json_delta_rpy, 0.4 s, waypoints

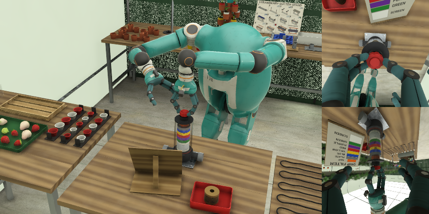R 548 -42 247, 27 81 -52, -95 31 -1, 109, tips 0 -64 146, 12 63 146, -12 62 146. L 590 86 248, 0 0 -100, 30 -95 0, 29, tips 0 24 145, 12 -22 146, -12 -22 146. Base. Camera 1661 782 975, -69 -53 -49, -61 79 1

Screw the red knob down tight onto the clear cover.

{"right": {"position": {"x": -0.6, "y": 0.3, "z": 0.2}, "thumb": {"thumb_x": 0.0, "thumb_y": 0.5, "thumb_z": 0.1}, "index": {"index_x": 0.0, "index_y": 0.6, "index_z": -0.4}, "middle": {"middle_x": 0.0, "middle_y": 0.0, "middle_z": -0.3}}, "left": {"position": {"x": -2.0, "y": 1.4, "z": 0.0}, "rotation": {"roll": -0.1, "pitch": -0.1, "yaw": -54.5}, "grip": 0.11, "thumb": {"thumb_x": 0.0, "thumb_y": -23.9, "thumb_z": -9.7}, "index": {"index_x": 0.0, "index_y": 17.7, "index_z": -6.0}, "middle": {"middle_x": 0.0, "middle_y": 16.2, "middle_z": -5.7}}}
